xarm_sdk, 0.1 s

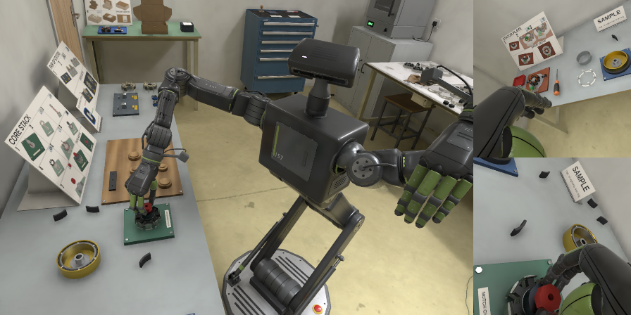R 500 -214 69, 0 0 -100, 91 41 0, 25, tips 15 27 124, 24 67 125, 5 67 125, -10 42 56, -22 42 51. L 282 403 438, 0 0 -100, -100 0 0, 96, tips 15 12 123, 21 -106 124, 4 -106 125, -13 -107 122, -28 -104 102. Base. Camera 804 495 774, -57 -60 -56, -76 65 7
right.set_servo_cartesian([499.6, -213.8, 68.6, -179.9, -0.1, 113.9])
right.set_gripper_position(224)
right.move_thumb(15.0, 27.0, 124.0)
right.move_index(24.1, 67.4, 125.0)
right.move_middle(5.4, 67.2, 125.0)
right.move_ring(-10.1, 41.7, 56.4)
right.move_little(-21.8, 41.7, 51.0)
left.set_servo_cartesian([281.7, 403.4, 438.0, 180.0, 0.0, -90.0])
left.set_gripper_position(850)
left.move_thumb(15.0, 12.0, 123.1)
left.move_index(21.1, -105.6, 124.2)
left.move_middle(4.0, -106.2, 125.3)
left.move_ring(-12.6, -106.9, 121.5)
left.move_little(-28.2, -104.4, 102.2)
base.move(0.0, 0.0, 0.0)

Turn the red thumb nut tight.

right.set_servo_cartesian([500.1, -213.5, 68.9, -179.9, 0.0, 93.7])
right.set_gripper_position(92)
right.move_thumb(17.5, 44.8, 118.9)
right.move_index(22.8, 59.1, 122.9)
right.move_middle(6.4, 58.2, 122.0)
right.move_ring(-10.2, 42.8, 55.9)
right.move_little(-21.3, 41.3, 51.5)
left.set_servo_cartesian([281.6, 403.2, 438.0, 180.0, 0.0, -90.0])
